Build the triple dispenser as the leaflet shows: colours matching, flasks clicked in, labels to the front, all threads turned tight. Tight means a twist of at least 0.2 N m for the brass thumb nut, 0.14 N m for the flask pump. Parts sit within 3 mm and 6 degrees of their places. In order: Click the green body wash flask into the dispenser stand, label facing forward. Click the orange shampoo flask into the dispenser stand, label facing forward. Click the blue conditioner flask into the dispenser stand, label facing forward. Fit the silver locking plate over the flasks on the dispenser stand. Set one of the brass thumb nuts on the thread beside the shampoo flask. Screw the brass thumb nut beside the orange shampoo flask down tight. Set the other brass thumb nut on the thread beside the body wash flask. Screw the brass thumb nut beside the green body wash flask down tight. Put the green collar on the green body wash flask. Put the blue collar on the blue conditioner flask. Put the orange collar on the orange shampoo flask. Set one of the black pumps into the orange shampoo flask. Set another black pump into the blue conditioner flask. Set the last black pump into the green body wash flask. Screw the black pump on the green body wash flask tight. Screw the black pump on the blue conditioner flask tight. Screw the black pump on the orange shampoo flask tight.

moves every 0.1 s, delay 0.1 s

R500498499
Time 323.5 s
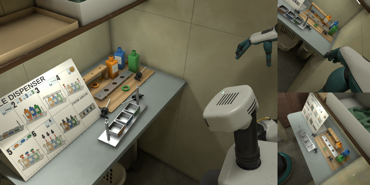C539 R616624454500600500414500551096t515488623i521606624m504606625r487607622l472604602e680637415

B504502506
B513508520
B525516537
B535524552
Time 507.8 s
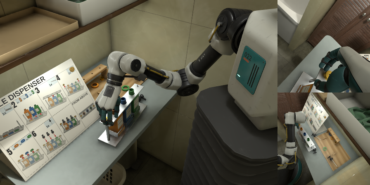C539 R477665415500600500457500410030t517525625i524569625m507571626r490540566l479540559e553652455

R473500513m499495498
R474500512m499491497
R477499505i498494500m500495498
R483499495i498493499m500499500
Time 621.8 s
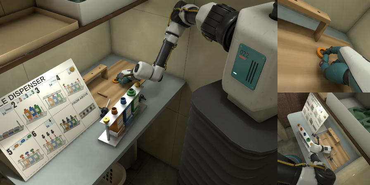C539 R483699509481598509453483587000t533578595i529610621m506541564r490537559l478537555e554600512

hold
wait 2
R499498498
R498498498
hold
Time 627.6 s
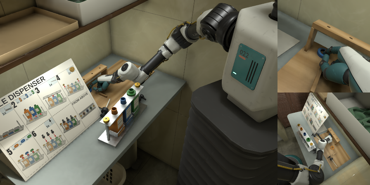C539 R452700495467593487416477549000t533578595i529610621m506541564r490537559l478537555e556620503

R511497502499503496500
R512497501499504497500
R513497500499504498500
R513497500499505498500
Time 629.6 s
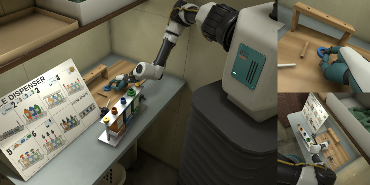C539 R476699494473596490430487570000t533578595i529610621m506541564r490537559l478537555e554599512

hold
R497494499501500502500
R495490499502501506500
R492486500503501509500
R491482502504502511500
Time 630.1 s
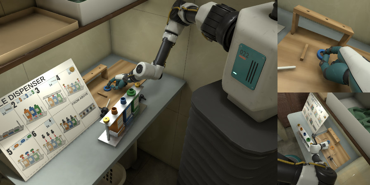C539 R475698494471595491430485570000t533578595i529610621m506541564r490537559l478537555e553599512

R494475507508504514500
R498469511512508515500
R504463511516514511500
R509462508516519505500
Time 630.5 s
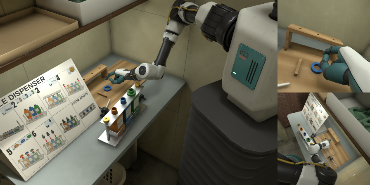C539 R472688498452588505440464571000t533578595i529610621m506541564r490537559l478537555e553598512

R510468501511523497500
R508478495504526491500
R503489491496526487500
R499500490489523485500
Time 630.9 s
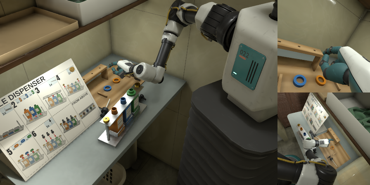C539 R475675500460586532462453580000t533578595i529610621m506541564r490537559l478537555e552601511

R493508492485520485500
R488514495483518486500
R483520500482517488500
R481523503483515490500
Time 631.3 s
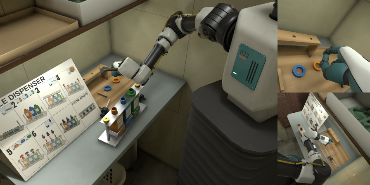C539 R474679497487597521482477596000t533578595i529610621m506541564r490537559l478537555e548612506

R483521504486512494500
R487516503490509496500
R493508502495505498500
hold
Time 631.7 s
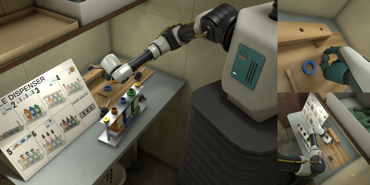C539 R468688499500600501499499600000t533578595i529610621m506541564r490537559l478537555e544623498

hold
R501498499
hold
hold
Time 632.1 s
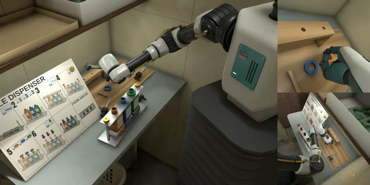C539 R467689499501600500500500600000t533578595i529610621m506541564r490537559l478537555e543624497

hold
R501499499
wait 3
Rt500498502m500499501
Rt498484516i499499501m500498512
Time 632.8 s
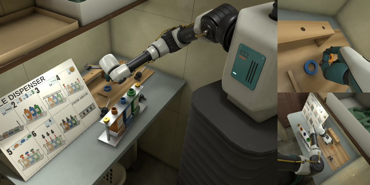C539 R467689499501600500500500600000t533578595i529610621m506541564r490537559l478537555e543624497

Rt494457529i497497502m499510540r500500501l500500501
Rt489432527i496496503m500542556r500501503l500501502
Rt486433513i496497502m500564544r500502506l501501503
Rt488451499i498498501m502554518
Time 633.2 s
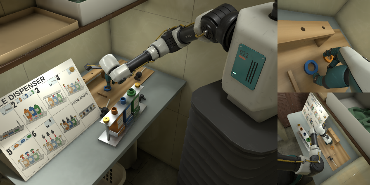C539 R467689499501600500500500600047t525523627i525607624m504564618r490538561l478538556e543624497

Rm502528501
Rt497490497l500500501
Rm500503500r500501501
Rl500501501
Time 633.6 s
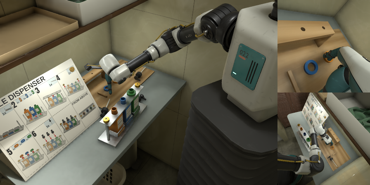C539 R467689499501600500500500600096t516488623i524604625m507606625r490540565l478538559e543624497

hold
Rr500500501
Rt500504501i500498501m500497500
Rt500517502i500488501m500488500
hold
Rt499513500i500490499m500489500
Rt499509500i500491500m500488500
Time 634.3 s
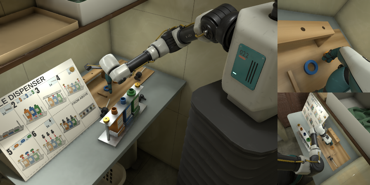C539 R467689499501600500500500600084t516498625i524595626m506598626r490540566l478539559e543624497

Rt500504500i500490500m500488500
Rt500505500i500496500m500495500
Ri500497500m500496500
hold
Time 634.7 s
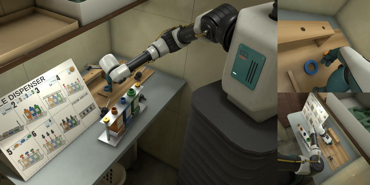C539 R467689499501600500500500600060t515509625i524583626m506584626r490540566l478539559e543624497

Ri500498500r500500499
Rt500499500r500501500
Rt500502500m500498500
Rt500501500m500500499
R497498501500501501500
R493496504501501501500m500501500r500499500
R490497507501501501500
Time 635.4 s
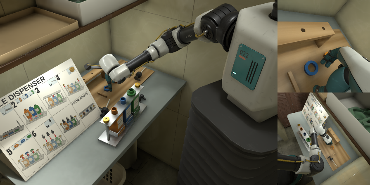C539 R466689499500600500501500600054t515513625i524581626m506581625r490541566l478539559e543624497

R488498508
R489499506500500501500
R491499504500500500500
R495499502
